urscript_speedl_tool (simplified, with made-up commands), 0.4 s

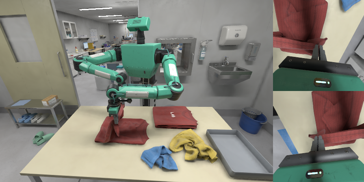R -124 499 869, 0 100 1, -7 1 -100, 3. L -145 499 635, -1 100 0, -8 0 -100, 4. Base. Camera 679, -2 42 91, 100 4 0

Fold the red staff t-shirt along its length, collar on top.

right: speedl(in_tool([0.111, 0.000, 0.103, 0.00, 0.00, 0.00]), a=5)
right: rq_move(255)
left: speedl(in_tool([0.113, 0.002, 0.104, 0.00, 0.00, 0.00]), a=5)
left: rq_move(255)
set_base([0.000, 0.000, 0.000])
